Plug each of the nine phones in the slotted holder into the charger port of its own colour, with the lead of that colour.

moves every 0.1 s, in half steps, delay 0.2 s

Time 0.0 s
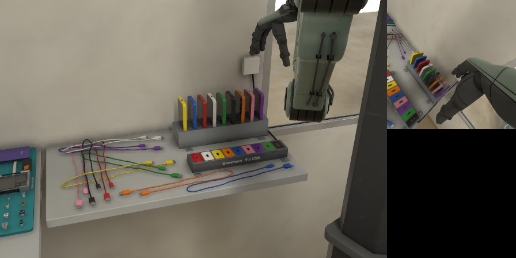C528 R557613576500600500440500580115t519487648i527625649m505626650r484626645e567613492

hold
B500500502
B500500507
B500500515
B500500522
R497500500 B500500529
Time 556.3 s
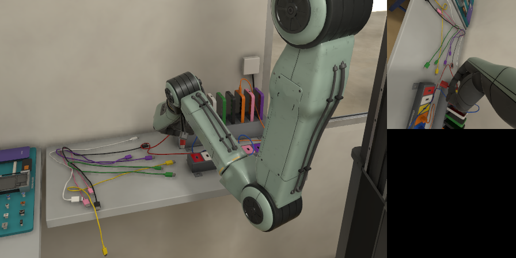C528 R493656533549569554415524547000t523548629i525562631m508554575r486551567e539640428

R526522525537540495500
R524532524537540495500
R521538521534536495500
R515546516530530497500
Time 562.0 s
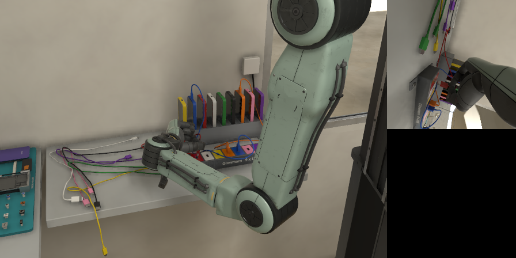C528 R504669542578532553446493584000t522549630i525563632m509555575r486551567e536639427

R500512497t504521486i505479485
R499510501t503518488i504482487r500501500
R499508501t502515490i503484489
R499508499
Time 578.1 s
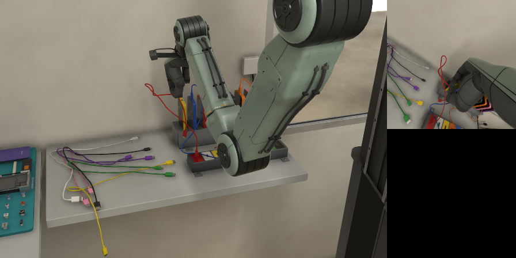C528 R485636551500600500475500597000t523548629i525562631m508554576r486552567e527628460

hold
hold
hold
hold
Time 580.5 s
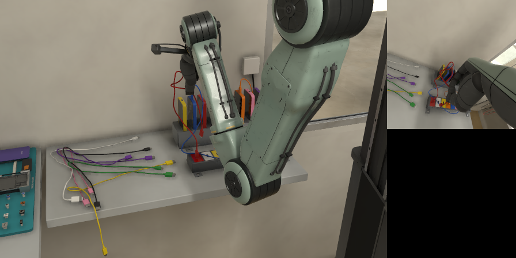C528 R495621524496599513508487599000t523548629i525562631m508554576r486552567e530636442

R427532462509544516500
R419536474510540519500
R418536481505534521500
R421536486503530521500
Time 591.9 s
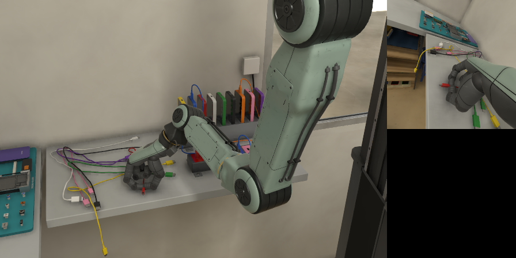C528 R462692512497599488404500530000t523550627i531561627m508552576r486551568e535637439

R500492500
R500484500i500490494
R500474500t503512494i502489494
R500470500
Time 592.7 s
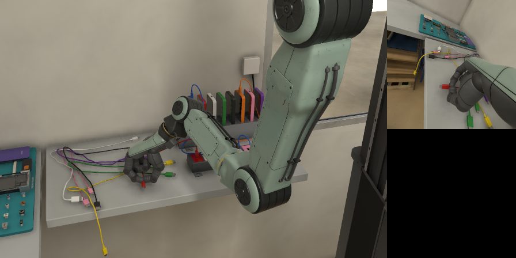C528 R463687512496599488404500530000t521550627i527562629m508554576r486551567e535637439

R500504500
R500508500
R501514499
R501518499
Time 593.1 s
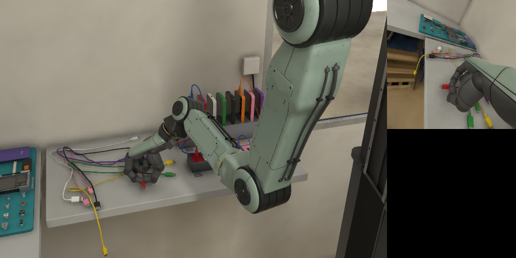C528 R462687512497599488404500530000t521550627i527562629m508554576r486551567e535637439

R500516500
R500510500
R499506499
hold
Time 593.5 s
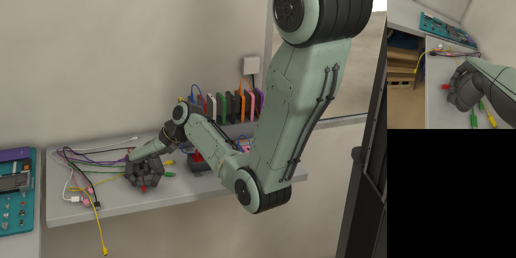C528 R463691512497599488404500529000t521550627i527562629m508554576r486551567e535637439

R500500500
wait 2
Rt502507496i500493496m500500503r500499503
Rt502497499i499503499m500500507r500499506
Rt501489501i498511501m500497510r500497511
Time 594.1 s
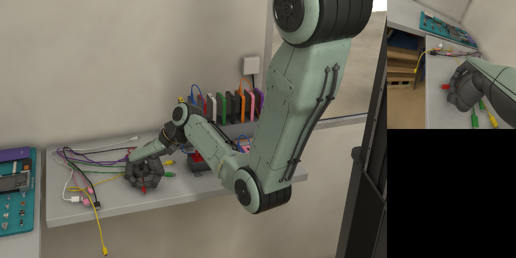C528 R462691512497599488404500529000t521550627i527562629m508554576r486551567e535637439

R500496500t501488502i497513502m500498509r500498509
R500492500t501489502i497512502m500500507r500499506
R500486500t500496501i498504501r500500503
R501474501i500500501
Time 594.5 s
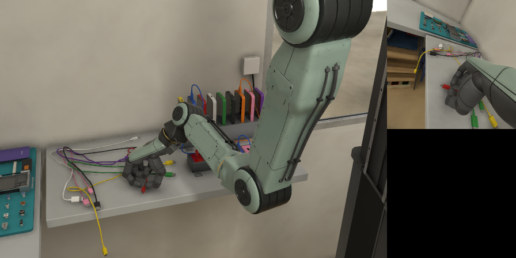C528 R462691512496599488404500530003t522540628i524573630m508551587r486548578e535637439

R502464504t500501500i500498500
R500468506t500501500
R500476506
R500488503
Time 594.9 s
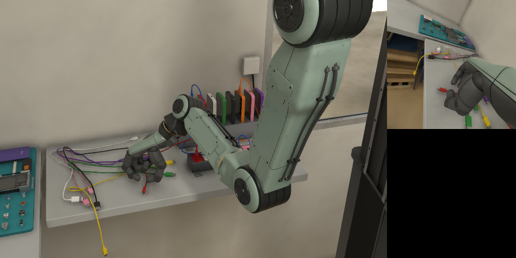C528 R463684512496599488404500530007t522538629i524575631m508553589r486549580e535637439

hold
R500500500
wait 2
R499510501500496500500
R497524503500494500500
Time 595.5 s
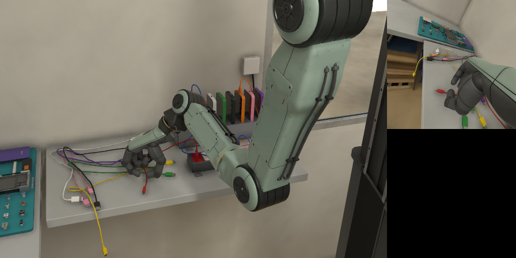C528 R463682513497599488404500530006t522538629i524574631m508553589r486549580e535637440

R497534503500492500500
R496536502500492500500
R497526500
R499514499
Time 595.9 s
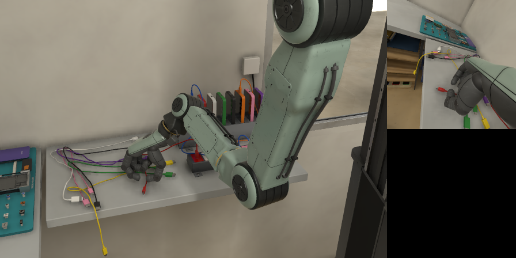C528 R462687514497599488403500525006t522538629i524574631m508553589r486549580e534636442

R500506497501500501500
hold
hold
hold
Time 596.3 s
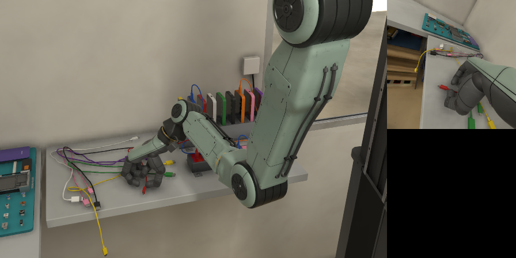C528 R462691513497599488403500524006t522538629i524574631m508553589r486549580e534636442

Ri500498500
R500500500t500504500i501495500
Ri501495500
Rt500504500i501495500
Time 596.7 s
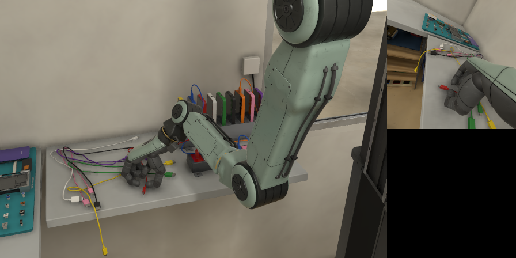C528 R462691513497599488403500524005t522538629i524574631m508553589r486549580e534636442

Rt500503500i500495500
Rt500503500i500495500
Rt500504500i500495500
Rt500504499i501495499
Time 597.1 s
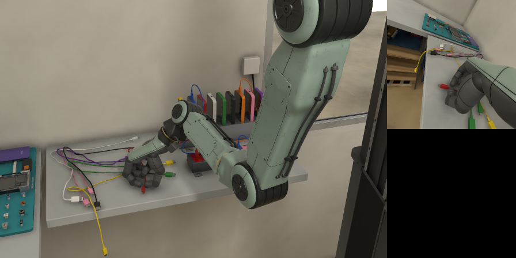C528 R462691513497599488403500524000t522543629i525567631m508553589r486549580e534636442

Rt500504500i501495499
Rt500505500i501495499
hold
Rt500506496i501494496r500500499
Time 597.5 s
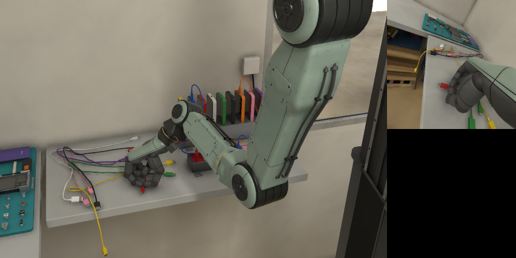C528 R462691513497599488403500524000t522546630i525563631m508553589r486549580e534636442

Rt503518488i504482487m500500497r500500497
Rt504528480i506474478m500500496r500500496
Rt505530478i507472476
Rm500500496r500500497
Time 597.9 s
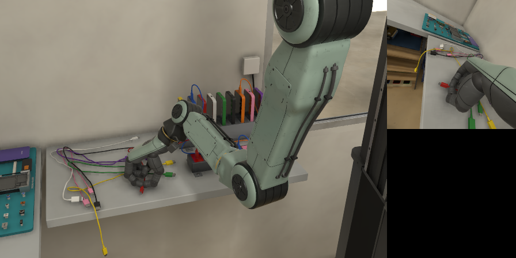C528 R462691513497599488403500524000t522548629i525562631m508553588r486549578e534636442

Rm500500496r500500497
R500492500r500500497
R500484500m500500496r500501497
R500474500m500500496r500501497
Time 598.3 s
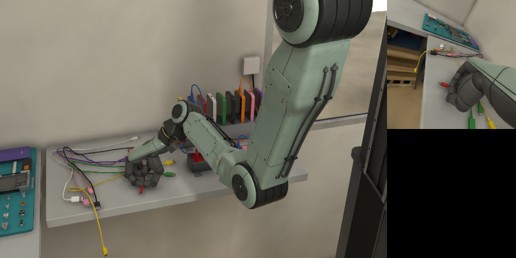C528 R462691513497599488403500524000t522548629i525562631m508553583r486549574e534636442

R500470500r500501497
R500480500m500500497r500501497
Rm500501497r500501497
Rr500501498
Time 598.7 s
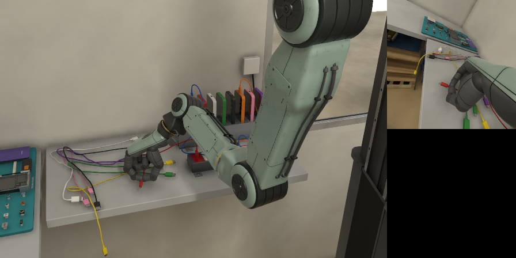C528 R462685514497599489403499524000t522548629i525562631m508553579r486550570e534636442

Rr500501498
R500498500r500501499
hold
hold
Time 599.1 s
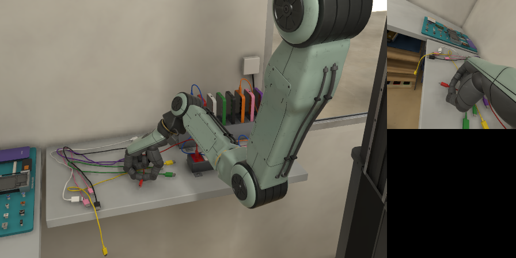C528 R462685513497599488403500524000t522548629i525562631m508554576r486551568e534636442

hold
hold
hold
hold
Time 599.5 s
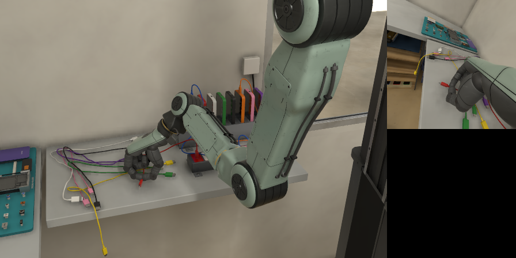C528 R462685513497599488403500524000t522548629i525562631m508554576r486552567e534636442

hold
hold
hold
hold
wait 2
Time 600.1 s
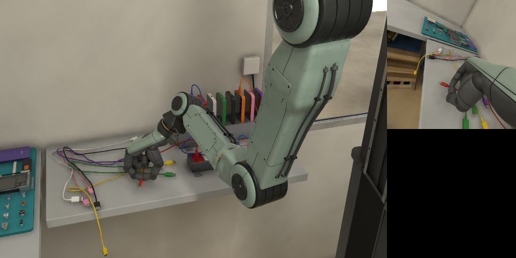C528 R462685513497599488403500524000t522549629i525562631m508554576r486552567e534636442

hold
hold
R501486501504500501500
R505470507510498501500
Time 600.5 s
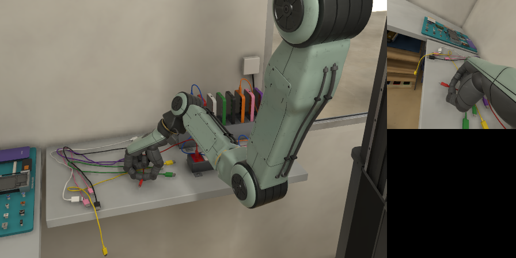C528 R462685513497599488403500524000t522549629i525562631m508554576r486552567e534636442

R510448519517498499500
R516430533525498499500
R527418551533496500500
R535414566535494499500
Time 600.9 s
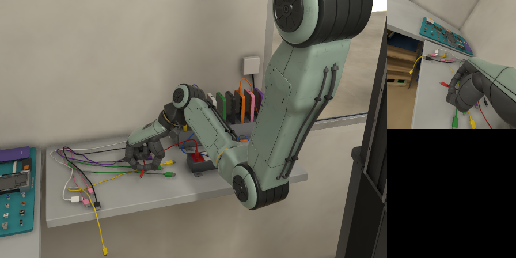C528 R463676517497600499403497523000t522549629i525562631m508554576r486552567e535637441

R537414576537494498500
R539414580537496498500
R543416578538496499500
R547418574540496498500
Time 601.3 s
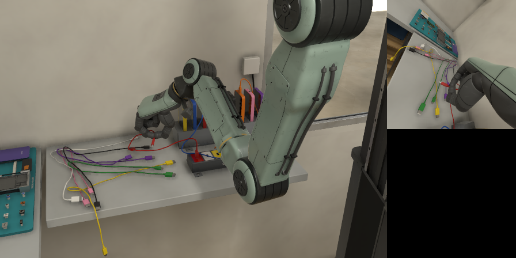C528 R471657533497596526402492517000t522549629i525562631m508554576r486552567e535636444

R559424566540496498500
R571432558538494499500
R582442552538494499500
R584452553540496498500
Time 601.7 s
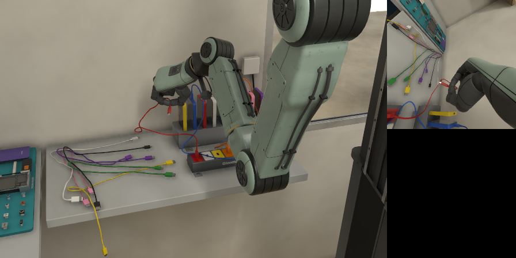C528 R483639550496585553401489511000t522549629i525562631m508554576r486552567e537634450

R570464565540496498500
R554474580538496499500
R534492594538496499500
R516512600538496499500
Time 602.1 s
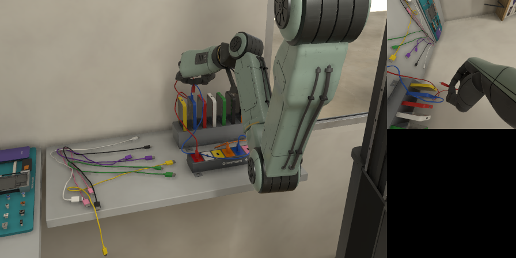C528 R500628565494565575401488503000t522549629i525562631m508554576r486552567e543634451

R506536583533496500500
R504550562527498500500
R502552537518500500500
R501546517511500499500
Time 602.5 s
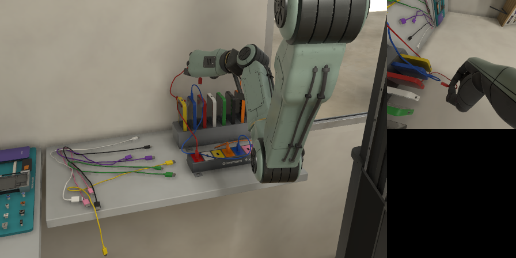C528 R504631586492544589401488496000t522549629i525562631m508554576r486552567e545632456

R499532504
R497518500
hold
R499504499
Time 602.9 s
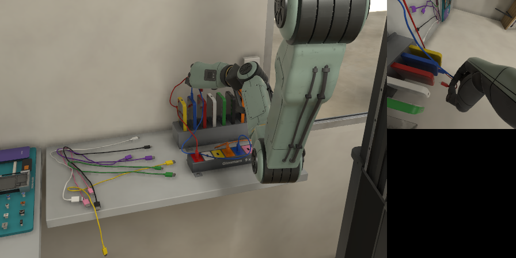C528 R504639590492537592401489496000t522549629i525562631m508554576r486552567e545632456

hold
hold
hold
hold
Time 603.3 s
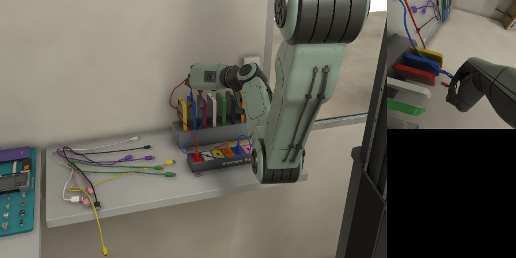C528 R504640590492537592401489496000t522549629i525562631m508554576r486552567e545632456

R500500500500508500500
R500500500499518499500
R499500499500526497500
R497498497500528497500
R498498496500530497500
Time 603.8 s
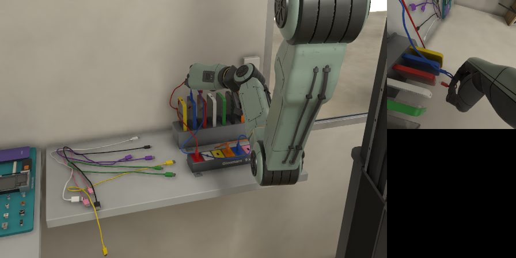C528 R504640590498538592401489502000t522549629i525562631m508554576r486552567e544633454

R500498497500530497500
R500498500500528497500
R500500500500528497500
R500500497500528497500
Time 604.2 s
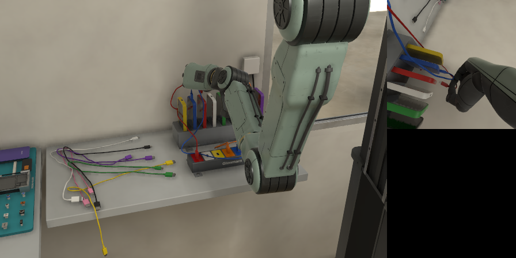C528 R505640589519539590403491524000t522549629i525562631m508554576r486552567e541635450

R500500497500526497500
R500498500500526497500
R500500500500528497500
R501500499497530497500
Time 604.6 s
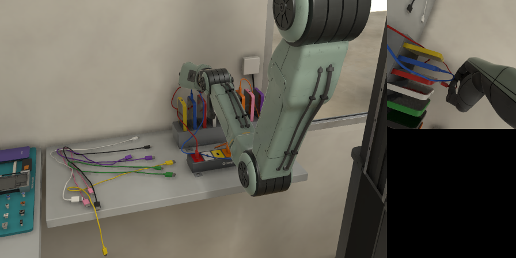C528 R506640589538538584410493544000t522549629i525562631m508554576r486552567e537635449

R500498500498532496500
R501498501500532497500
R503498500500526497500
R503498500500520497500
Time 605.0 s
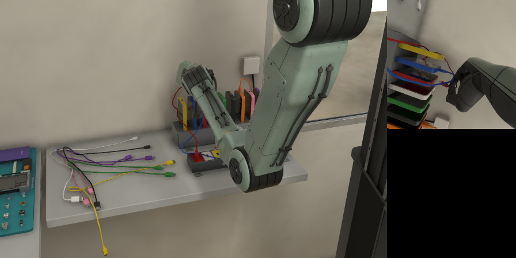C528 R507640588557538573422495563000t522549629i525562631m508554576r486552567e532633452

R500500500500512500500
hold
hold
hold
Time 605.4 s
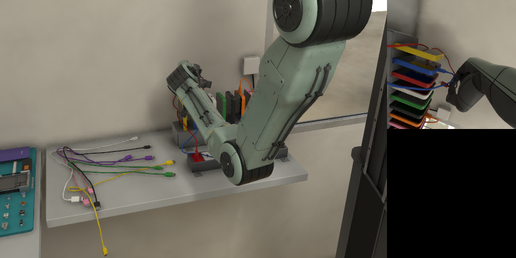C528 R508639588568538563433496574000t522549629i525562631m508554576r486552567e528631455

hold
R499500499504502496500
R497502497508504491500
R494504495515506484500
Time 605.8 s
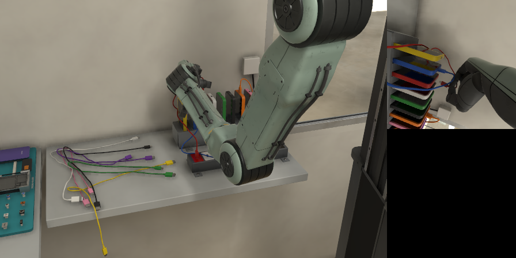C528 R508639588568537563433496574000t522549629i525562631m508554576r486552567e528631455

R493504493520508480500
R493504493517508483500
R496502496511506488500
R499500499505502494500
